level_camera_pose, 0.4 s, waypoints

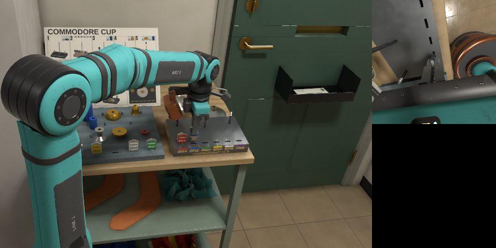R 90 718 1017, 0 100 0, 20 0 -98, 4. Camera 1590, 5 57 82, 100 -8 0
R522680504500600500520500402004

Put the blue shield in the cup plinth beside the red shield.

R522683504500600500520500402000
